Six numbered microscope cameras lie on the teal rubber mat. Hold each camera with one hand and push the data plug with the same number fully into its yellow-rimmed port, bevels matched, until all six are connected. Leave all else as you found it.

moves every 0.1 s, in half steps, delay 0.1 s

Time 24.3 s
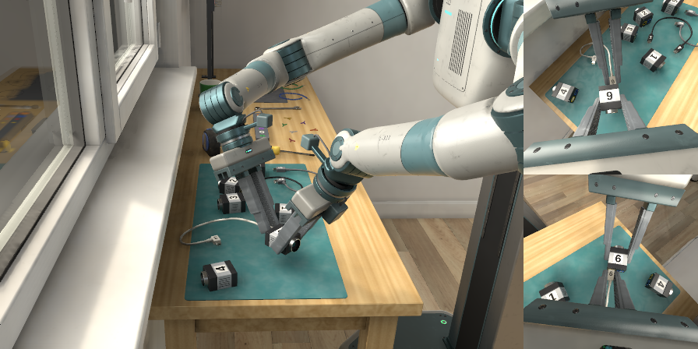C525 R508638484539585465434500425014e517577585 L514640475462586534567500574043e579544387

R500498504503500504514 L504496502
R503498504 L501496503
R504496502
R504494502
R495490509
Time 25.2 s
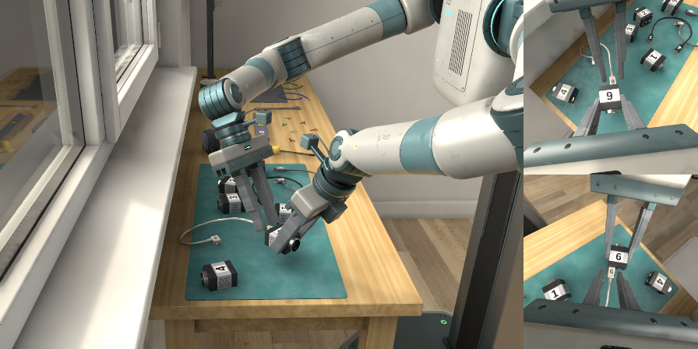C525 R506637486538586467434500425028e516576586 L514640475462586534567500574043e578544387

R473472556518550482500 L504506513498516499500
R486486561529578475500 L503518520498524499500
R494494563536600467503 L504530522500530500500
R500500565540612462500e499512576 L503542520500524500500
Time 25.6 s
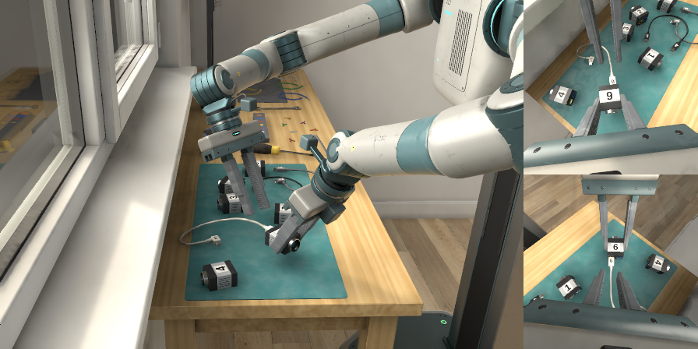C525 R501632494537586465420510441028e514573594 L514641476465586536571500570043e577543388

R504502565540620458500e503518576 L504548513500516500500
R507502565541622456500e506516575 L503542508
R507502565539622455500e506510575 L503532504500504500518
R505502564538622454500
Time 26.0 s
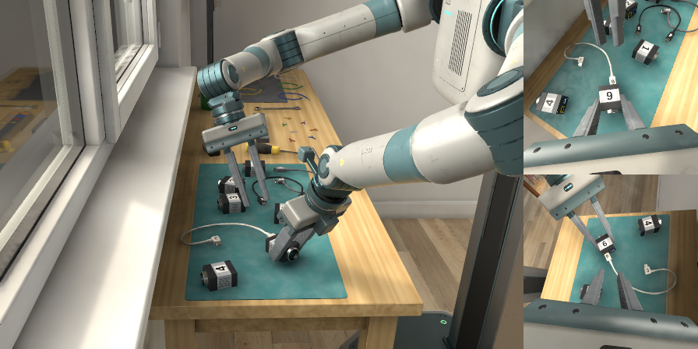C525 R501633503533587463406535500031e514575606 L514648478469586539578500562043e573545390

R504504565536622453500 L504508502
R506504566537622451500
R506504566535622451500
R504502565533622450500
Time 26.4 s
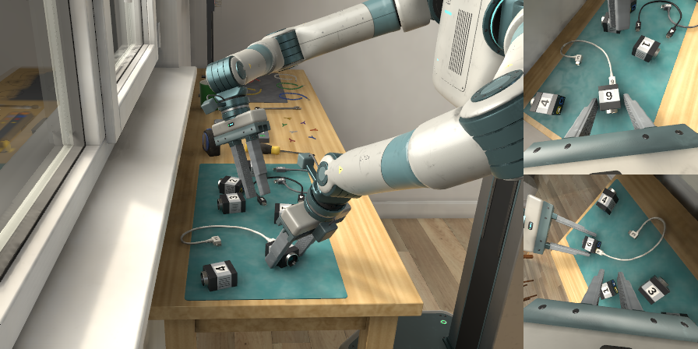C525 R501634513528587460437549561031e516576618 L514650479469586540579500562061e572546390

R504504565533624450500
R504502565531624449500
R504502565530624448500
R504502565528622447500
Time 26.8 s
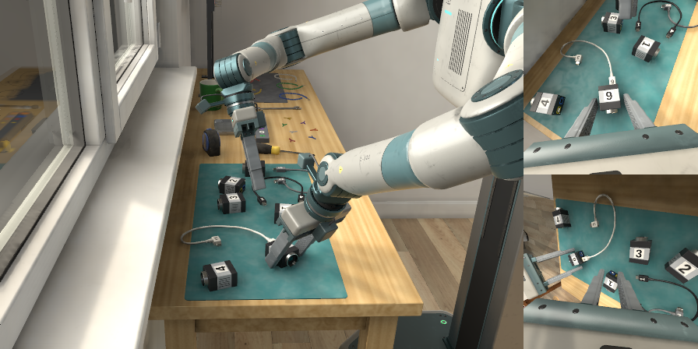C525 R502634522525587458500544590031e518577630 L514650479469586540579500562061e572546390

R504504565526622446500
R505504564523618447500
R506504562522614449500
R505502550518594457500
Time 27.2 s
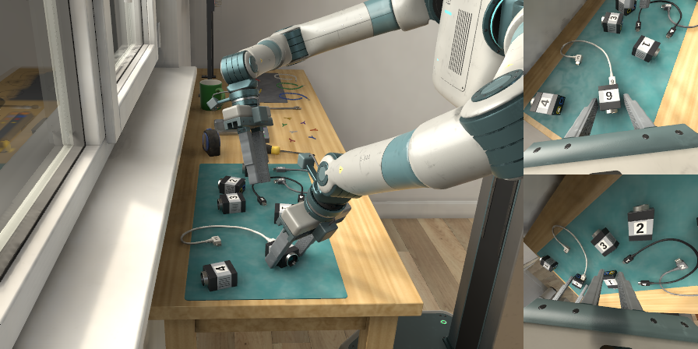C525 R502635532521587455564523573031e522578640 L514650479469586540579500562061e572546390

R505500539513570466500
R504500522508542480500
hold
hold
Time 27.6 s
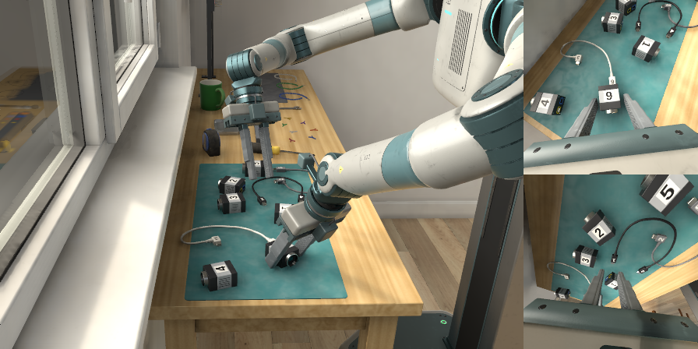C525 R503636539518587453592502540031e526579647 L514650479469586540579500562061e572546390

R501498503501504498500
hold
hold
hold
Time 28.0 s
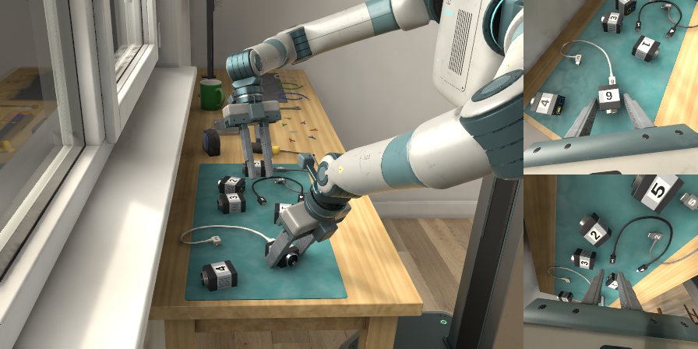C525 R503636539518587454593500536031e526579648 L514650479469586540579500562061e572546390

R502500501509500505500 L502486501
R502502501520500508500 L502470501
R504510502526500511500 L503442504500498500500
R504516502528500512500 L503424511498494499500
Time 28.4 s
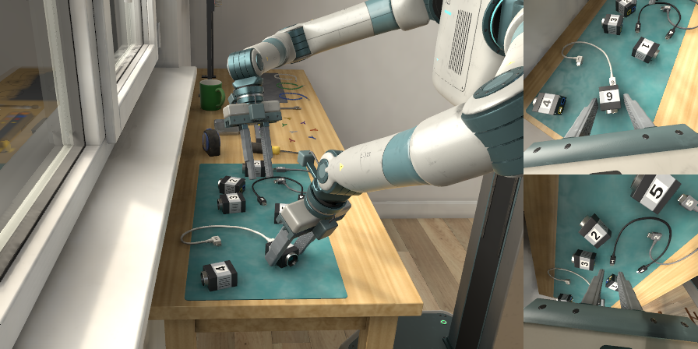C525 R502636539516589458593500536031e525578647 L514648479469586540579500562061e572545390

R503522504520500508500 L505424534496482498500
R503520504 L507438560496466495500
L509462591496448495500
L510478611496436495500
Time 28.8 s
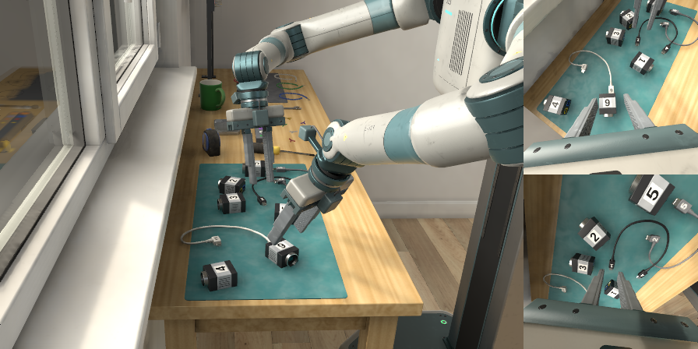C525 R503639539513594468593500536031e522576642 L515638483467587535572499569061e572542390

L508488626496426498500
R502500501 L509490633499420502500
L510492636502418505500
L512492633503420508500
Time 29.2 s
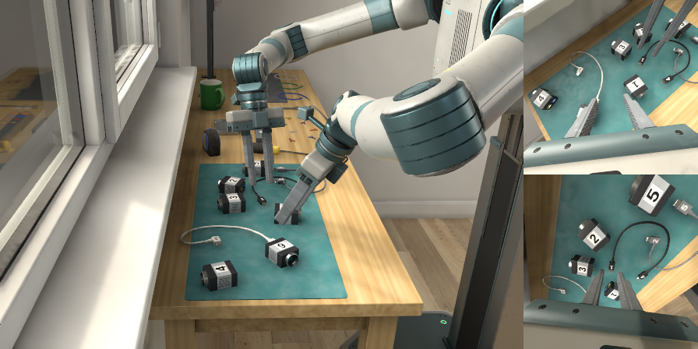C525 R503640539512594468593500536031e522576641 L516637501458589519542500591061e553553404

L512500610503434508500
L510508580501450507500
L507516547502470505500
L507518522
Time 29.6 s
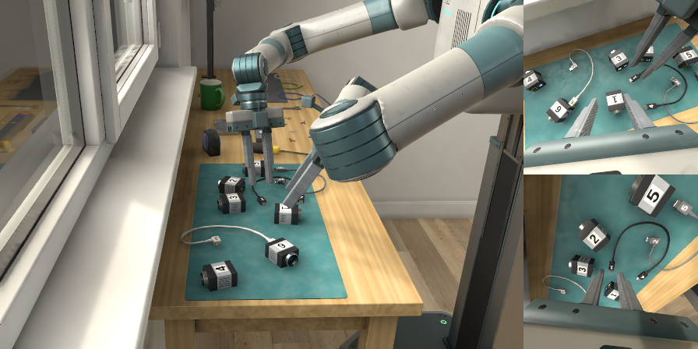C525 R503640540512594468593500536031e522576641 L518637518451587505510500600061e535568430

L503514508
hold
L502502501
hold
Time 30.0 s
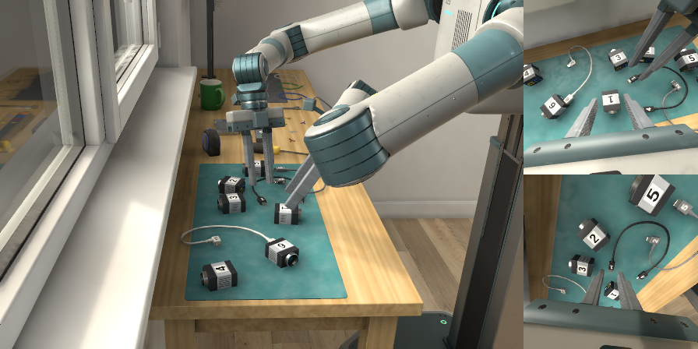C525 R503640539512594468593500536031e522576641 L518639519450587503505500600061e533572435

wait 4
R501498498
L503500499
hold
R503498499
R503498499
hold
hold
R503510499 L502508501
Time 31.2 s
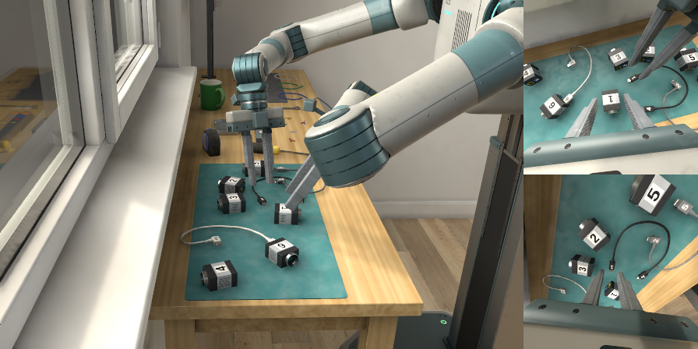C525 R503640539512594468593500536031e522576641 L518639519450587503506500600061e533572435

R504522500 L503520499498498499500
R504538500 L503536499
R504546502500502500500 L503546499
R504548502 L501548498
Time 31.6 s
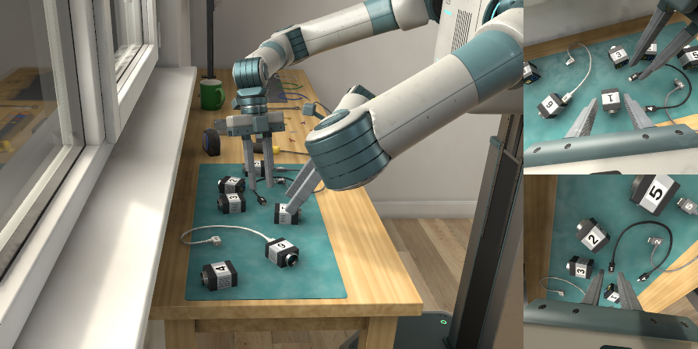C525 R503643539513594468593500536031e522578641 L518643519451587502505500600061e534574436

R502544501 L503544499
R502532501 L502534501
R502522501 L502522501
L502510501
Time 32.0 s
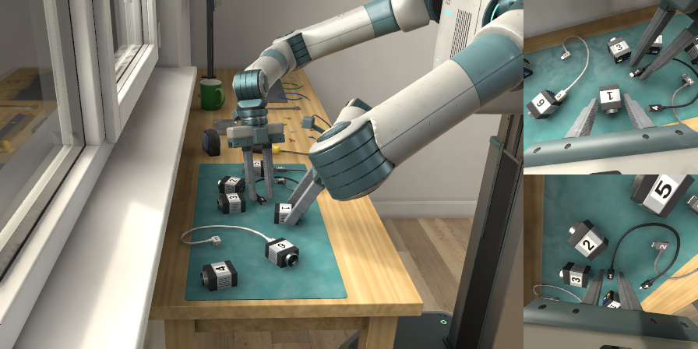C525 R503650539513594468594500535031e524581640 L518650519451587502505500600061e535578436

L502504501
hold
R502500501500500500469 L503500499500500500460
L503500499500500500460
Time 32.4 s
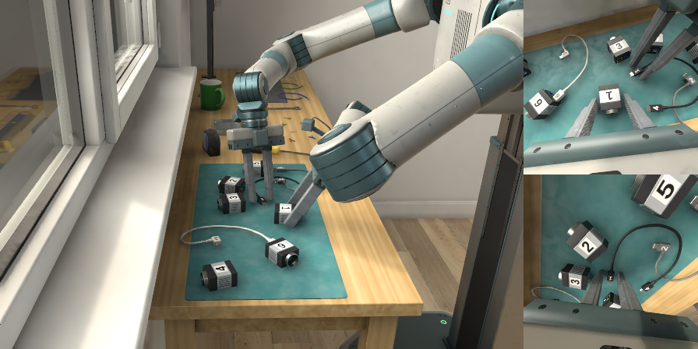C525 R503651539512594468594500535031e524582640 L518650519451587502505500600057e536579436

L501500498500500500460
L500500500500500500490
L500500500499500502490
L500500500499500502490
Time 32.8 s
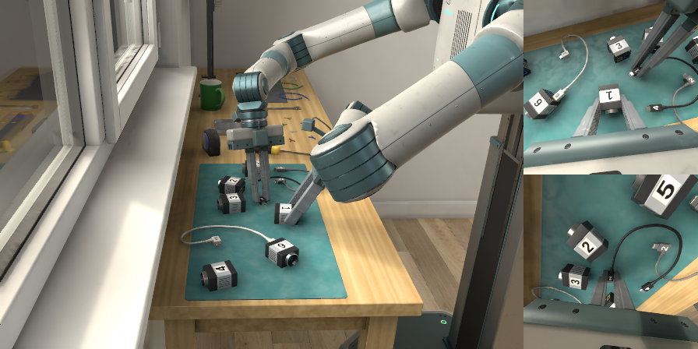C525 R503651539512594468594500535014e524582640 L518650519451587502505500600043e536579436

hold
R503500499
hold
hold
L500500500500500500500
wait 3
R503488499 L500490500
R503476499 L500476500
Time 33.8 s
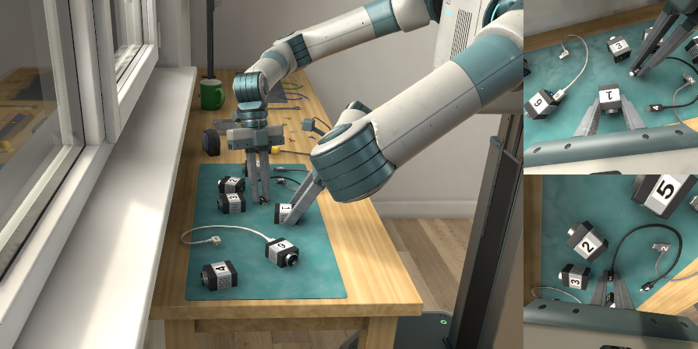C525 R503651539512594468594500535014e524582640 L518650519451587502505500600043e536579436

R501454498499496502500 L500454500500502500500
R499438497501490503500 L501436498500506500500
R498436490502472501500 L500438496499522497500
R497446480500458500500 L498452490498540495500
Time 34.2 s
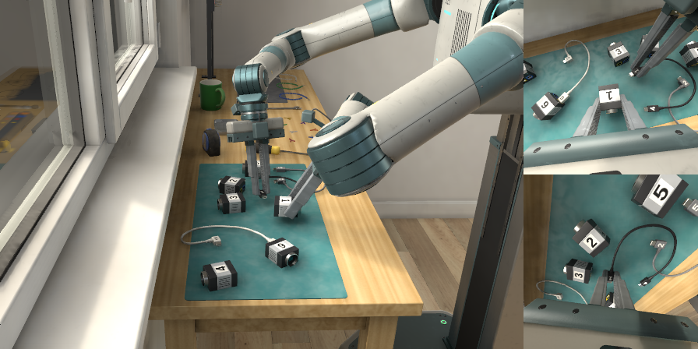C525 R503645539512594468593501537014e523580641 L518644519451587503506500600043e535576435

R500462473501454498500 L495472484497562494500
R506476471500462500500 L492486480498578495500
R511486474 L493494478500588496500
R512492481e489490478 L493496478503592499500
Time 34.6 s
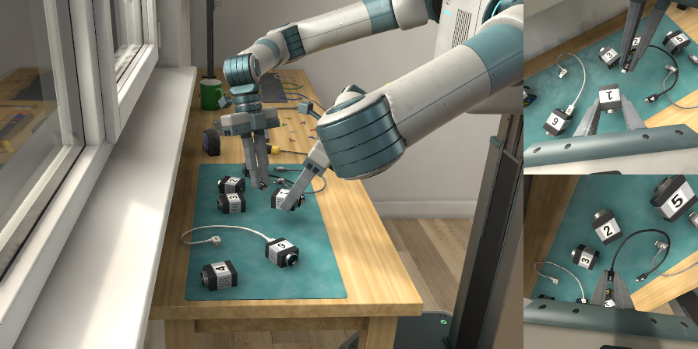C525 R503639535519594472583500556014e519575635 L517640517456589516536501593043e536565426

L490494484505588503500
L488494489506578505500
R503498499 L482494504506558505500
L477496517504538505500
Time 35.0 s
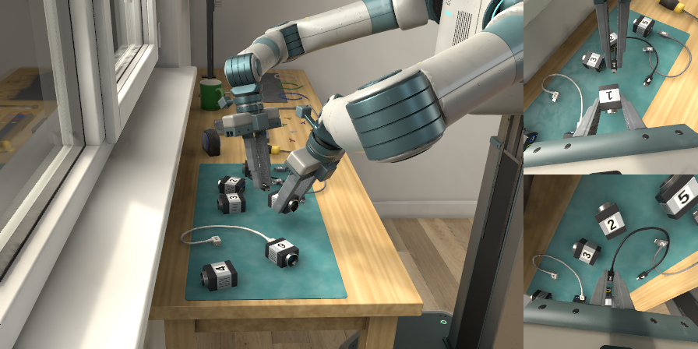C525 R504639533520594473581500559014e518574633 L515640514467588535573500568043e544552413

R502498501 L479496523
L483498523
hold
L497498510
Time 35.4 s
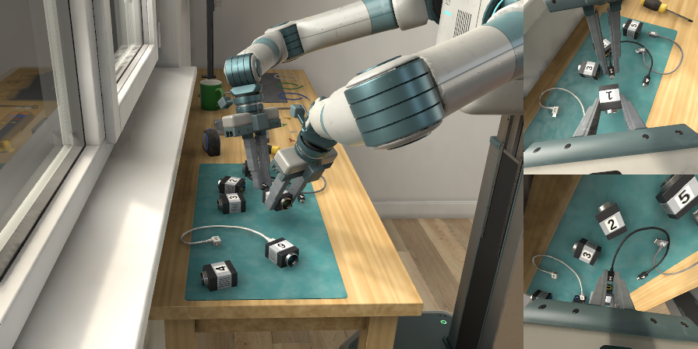C525 R504639533520594473581500559014e518574632 L512640517471587540581500559043e543548413

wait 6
R501498503
hold
hold
R508496493498504499500 L504498502500494500500
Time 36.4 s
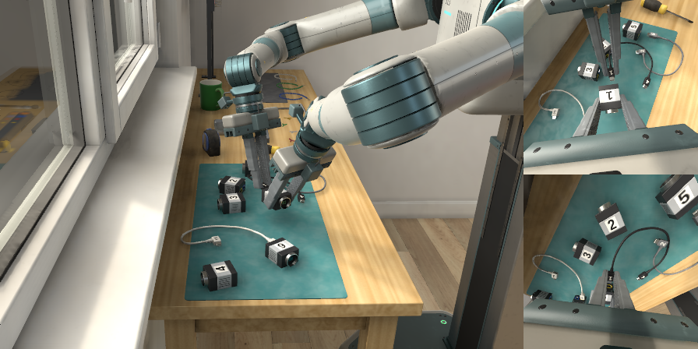C525 R504639533520594473581500559014e518574632 L512640518471587540581500559043e542548413

R513496484498510499500 L505498503502490501500
R515496481498512499500 L504498505502488501500
R515496481
R511498488
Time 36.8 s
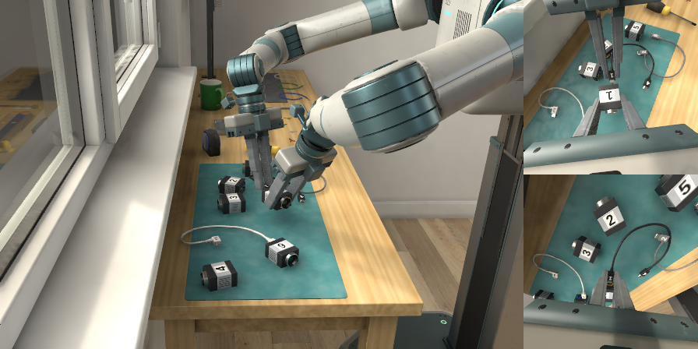C525 R505638531519594471583500555014e518574632 L512640518469587539578500562043e542550413

R508502493
R507506499 L501498503500498500500
R509508500
R512504504
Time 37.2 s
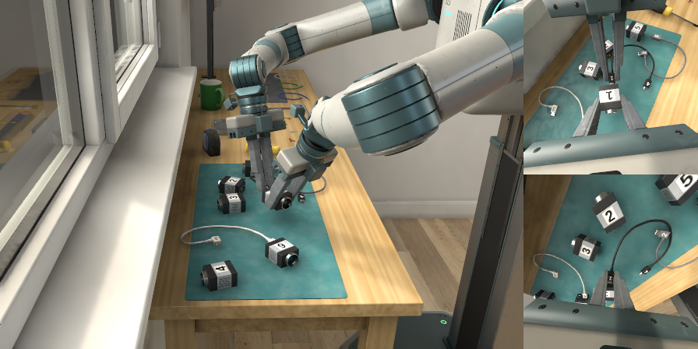C525 R506639530518594471584500554014e518575631 L512640518469587539577500563043e542551414

R514498507
R514494507498496499500 L498496504501504503500
R513494505499492497500 L496496503501506503500
R507496499499490497500 L493496501501510503500
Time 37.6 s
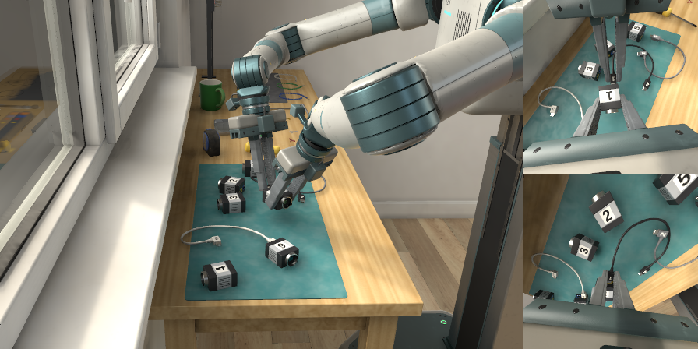C525 R507639531518594471584501554014e518575632 L512640519469587539578500563043e542550414

R505498494499488497500 L490498502499510502500
R504498488 L489498503501506503500
R505498487 L489498508
R506498488496496498500
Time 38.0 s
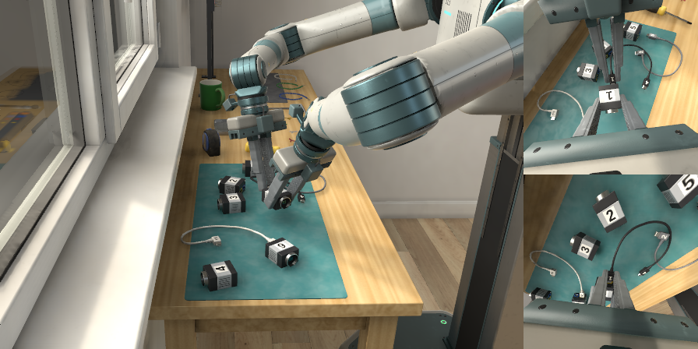C525 R506639531520594472581500558014e518575631 L512640518471587541581500559043e542549414

hold
hold
hold
R512498490 L494496512
R514498487 L493496514
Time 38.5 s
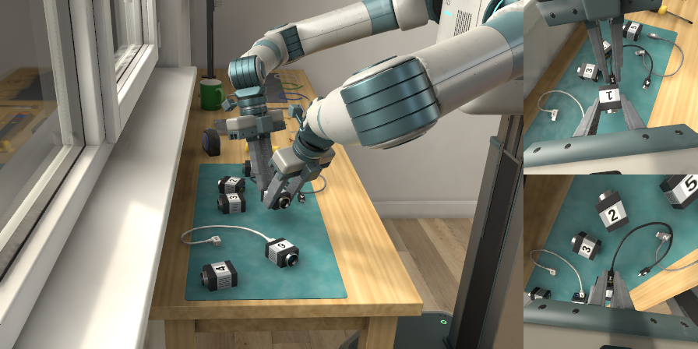C525 R506639530520594472581500559014e518575630 L511640518471587540581500559043e542548414

R515498485 L492496516
R516498483 L489496517
R514498487
R514498487494500495500 L492496516506500505500
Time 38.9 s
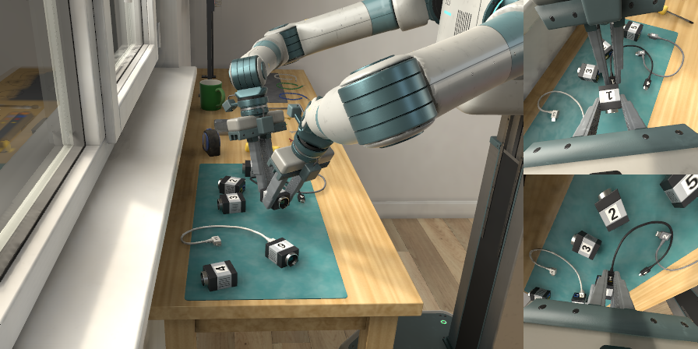C525 R506639530520594472581500559014e518575630 L511640519471587540581500559043e541548415

R515496485490498493500 L493496514508500506500
R516496486489498492500 L493496514510500507500
R515496485
R514496487491498495500
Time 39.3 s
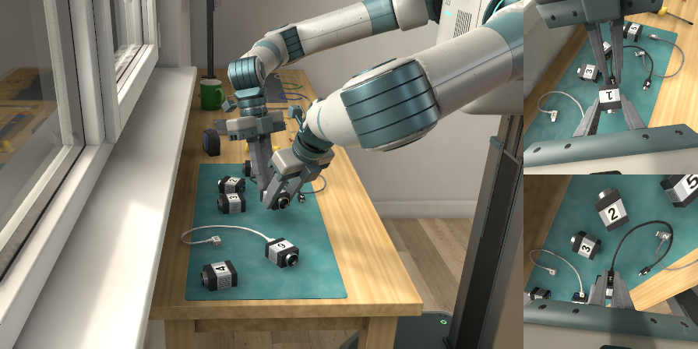C525 R506639530521594471581500559014e518575630 L511641519470586542581500559043e542549414

R511496492496498498500 L495494509502500501500
R506496497500498500500 L500494504498500499500
R504496502 L503494499
R500498504502500501500 L506496497498500499500
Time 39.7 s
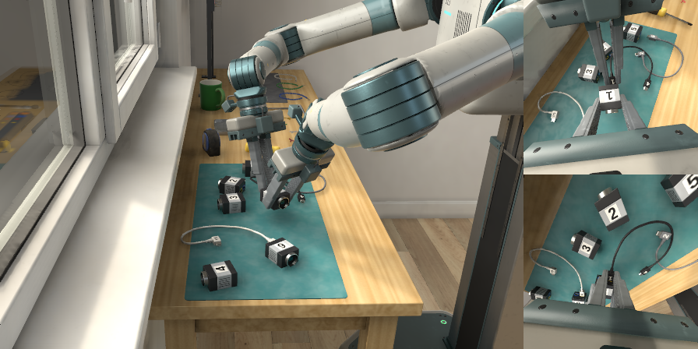C525 R507639530521594471581500559014e518575630 L511640519470586541581500559043e542549414

hold
R499500506502500501500
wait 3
R500498504502500501514 L503496499
R501496503 L502496501
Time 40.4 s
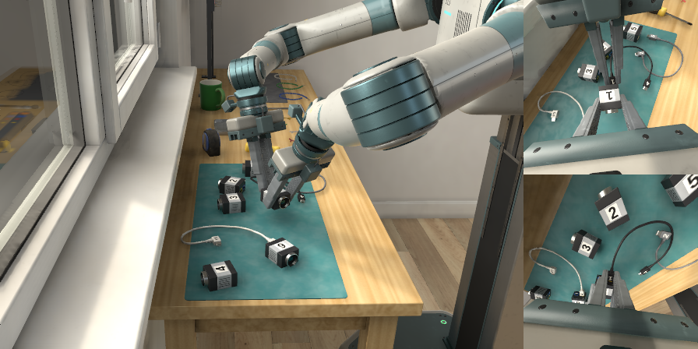C525 R507639530521593471581500559014e518575630 L511640519470586541581500559043e542549414

R502496501
R502496501
R496490507
R489482517
